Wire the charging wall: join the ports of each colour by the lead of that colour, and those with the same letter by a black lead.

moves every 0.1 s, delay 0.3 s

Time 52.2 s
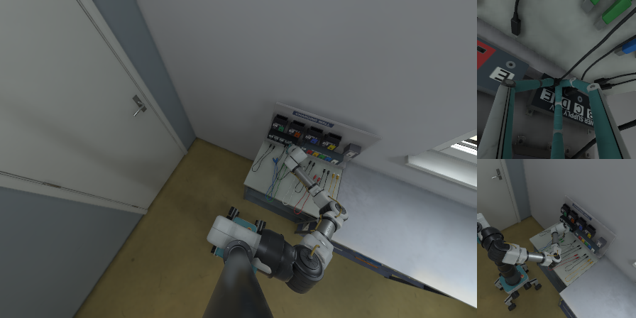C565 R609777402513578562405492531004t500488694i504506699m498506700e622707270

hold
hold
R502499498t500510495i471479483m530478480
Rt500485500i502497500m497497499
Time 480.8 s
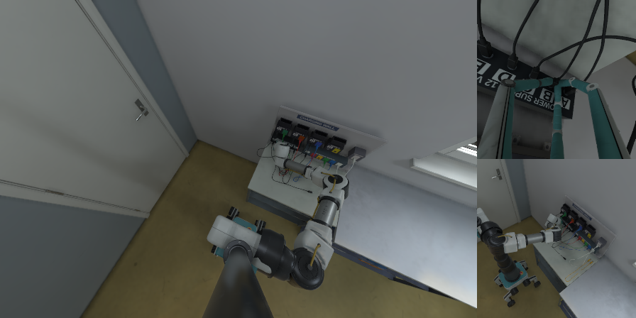C566 R586778409514579560406491533004t500486696i504504699m498505700e616678296

hold
R505496507
R505496508
R505496509
R506496510
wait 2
R504497505
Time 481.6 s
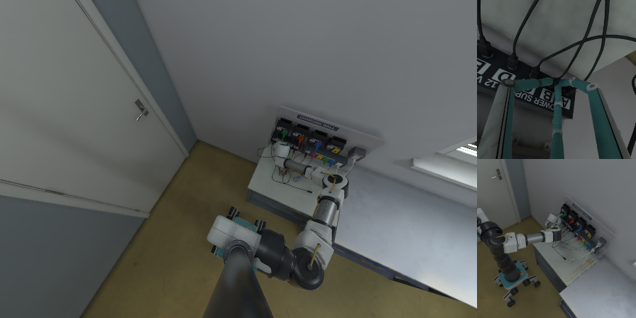C565 R586778410514579560406491533004t500486695i504504699m499505699e615678296

R501498500
R501498499
R500499498
hold
hold
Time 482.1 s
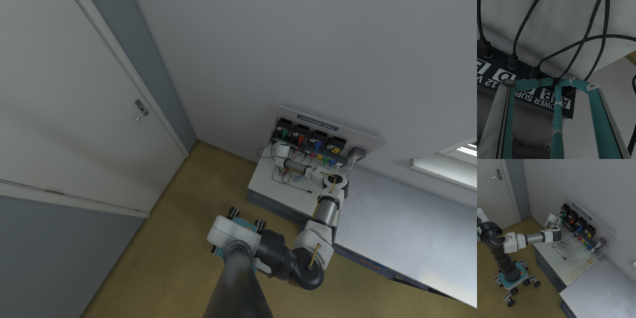C566 R586778409514578560406491533004t500486695i504505699m499505699e616678295

hold
Rt500492500i501499500m496499500
Rt500488500
Rt500486500i501499500
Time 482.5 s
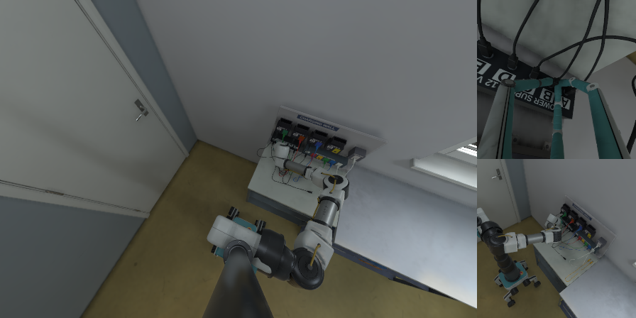C566 R585778408514578561406491533004t500486695i504505699m498505699e616678294

Rt500494501m499498499
Rt500504501i500496500m500495499
Rt500508501i500494500m500493499
Rt500506500i499493500m500491499
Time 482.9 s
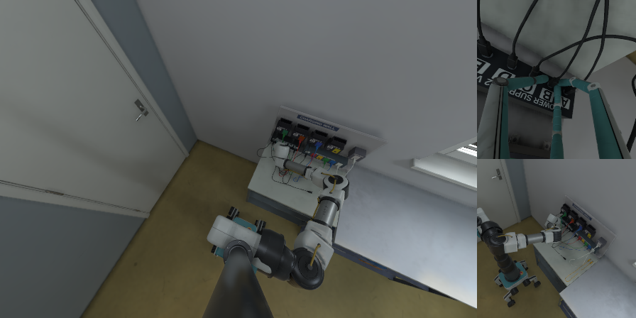C566 R585778408514578561406491533016t500473695i506505700m494506700e616678294

Ri498493499m500490499
Rt500502499i498494498m500491498
Rt500503499i498495497m501491498
hold
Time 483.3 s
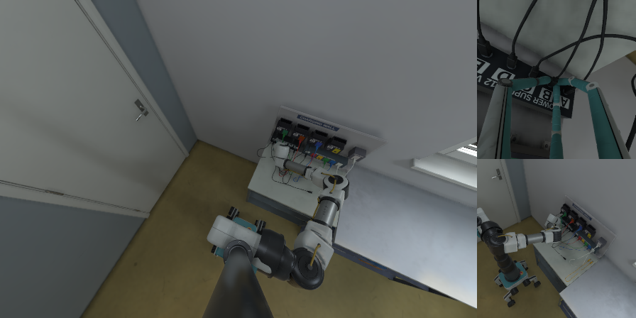C566 R585778409514578561406491533009t500480696i506502700m494503700e616678294

hold
R500488493
R496478486
R489469473500501499500e516478493
R482467460500502500500t500499500i499501501m500507501
R475470451499503500500t500496502
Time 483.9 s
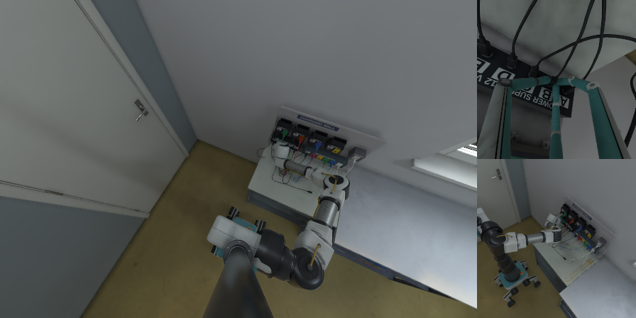C566 R585775407514578561406491533008t500481696i506502699m494496699e618677293

R472473447499504500500t500494503m500507501
R471475446499504500500t500494503e513490489
R472477444499505500500i500500499e510492491
R479481444499509500500t500498501e508496492
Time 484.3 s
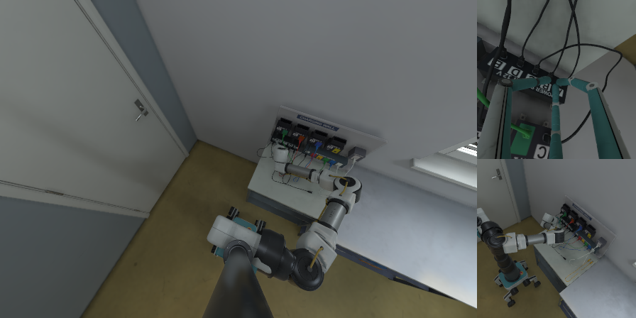C566 R579766395516578561407491535010t500479697i506503700m494502700e623671290

R489486444499514500500t500499500e506501493
R501493449499519500500t500499500
R511498454498521500500
R517501459498523499500
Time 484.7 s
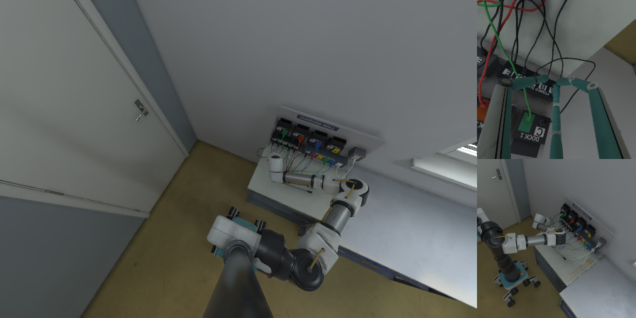C566 R571759373521579558411491544014t500474699i506504699m494503700e627669286

R520502460497523499500
R520503461498523500500e503509493
R520503461498523500500
R521503461498524500500
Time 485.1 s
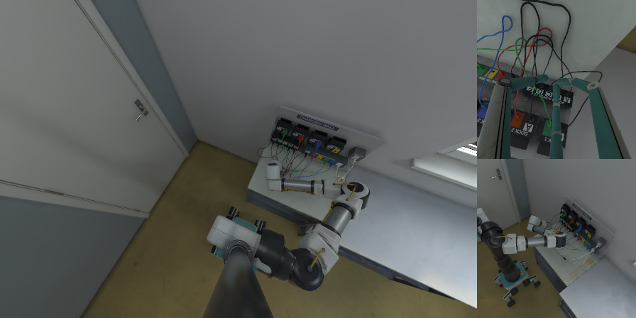C566 R577758358535580549425492566014t500474699i506504699m494503700e628672284

R521503462498524500500
R524505464498524500500
R528507468498523500500
R535510474498523499500e510506483
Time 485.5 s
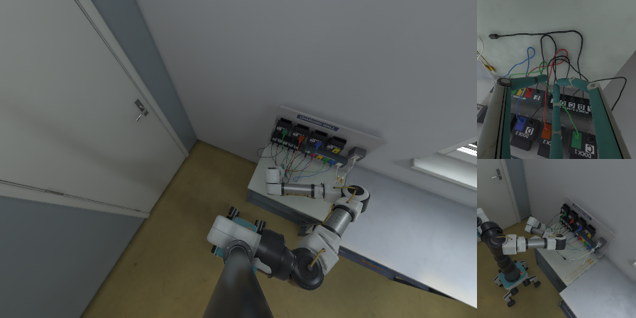C566 R585760344547581536446494584014t500474699i506504699m494503700e630675281

R540514479498523499500e511505482
R544517483498523500500e511504481
R546518485498523500500e512505479
R547518485498523500500e511505479
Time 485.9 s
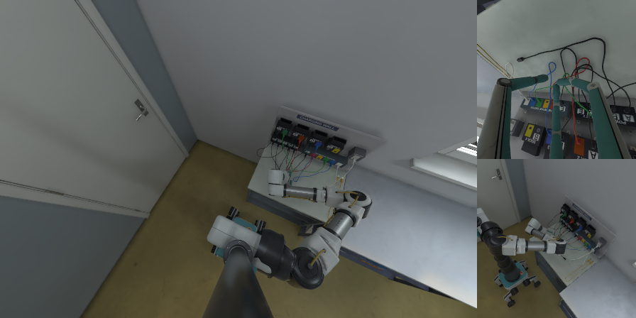C566 R597764333554581520471496596014t500474699i506504699m494503700e633679275

R547518485498523500500e510504480
R547518485498523500500e509503482
R548519486499523500500
R547522487499520500500
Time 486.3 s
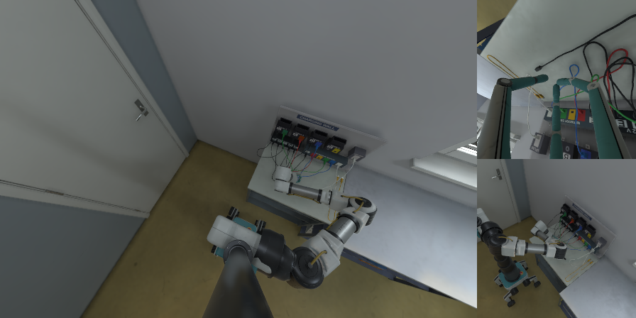C566 R611769328557582505495498600014t500474699i506504699m494503700e636680270

R544524488499517500500
R534524492499510500500
R524521495
R512513498
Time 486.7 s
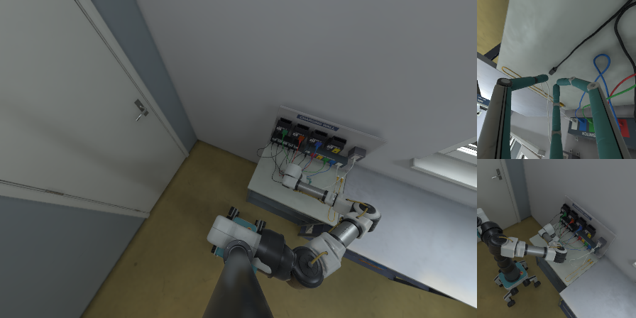C566 R628777322556582488521500598014t500474699i506504699m494503700e639681264

hold
R500500500
hold
hold
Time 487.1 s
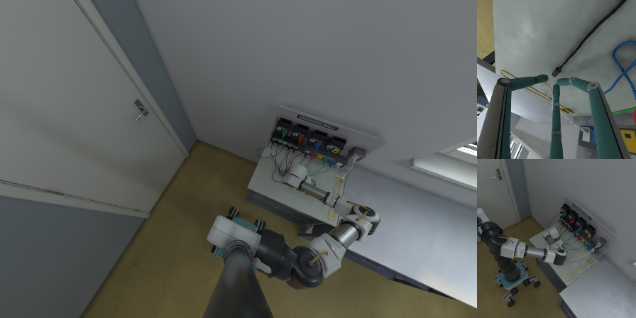C566 R636784320555582484527501596014t500474699i506504699m494503700e639684261

hold
hold
R498498500
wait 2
R499504500500501500500
R500510501500502500500
R500515501e495506506
R500516501500502500500
R500515500
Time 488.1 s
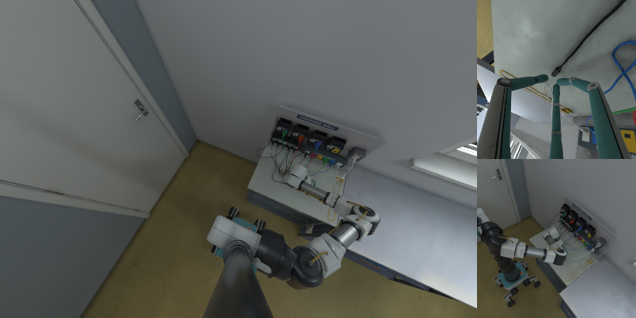C566 R636785320555582484527500596014t500474699i506504699m494503700e638685262

R500513500501502500500
R500509499
hold
R499500500
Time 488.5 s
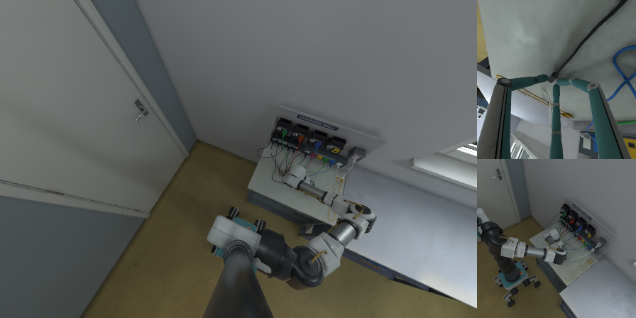C566 R636790320555582483529501596014t500474699i506504699m494503700e637686263

Ri500500501
hold
Ri500500502
Rt500505500i497498500m504498500
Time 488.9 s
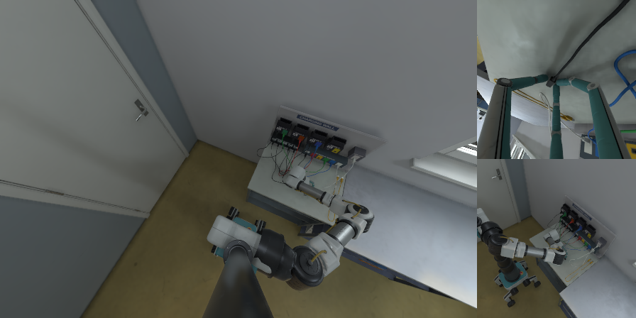C566 R636792321555582483530500595013t500474699i505503699m494503700e637688264

hold
Rt500505500
Rt500501500
Rt500518494i477487488m525487487
Rt500535485i457475471m545475470
R499495500t500538483i453474466m548474466
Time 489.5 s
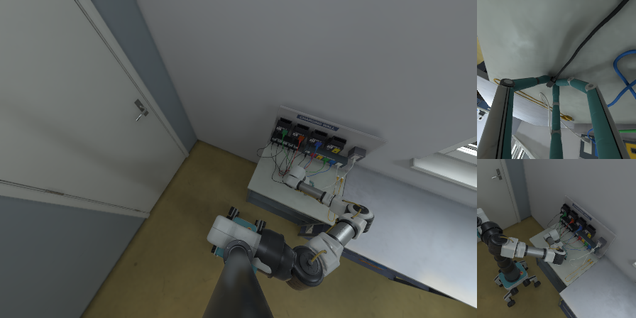C566 R636792321555582483530500595009t500478700i504502700m494502701e637688264

R499487500t500531487i458476472m543476472
R499481500
R499480499m542476471
R498485499
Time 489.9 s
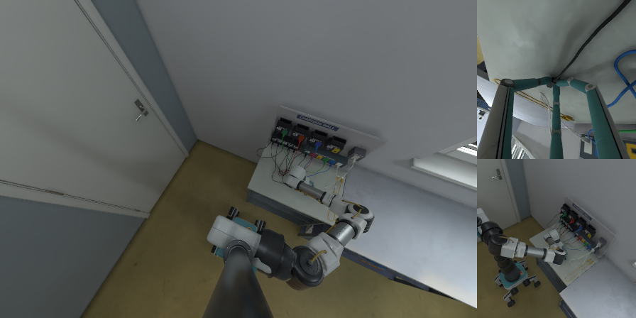C566 R636792320555582483530500595004t500483697i503502699m496502700e636688263

R498491499
hold
hold
hold
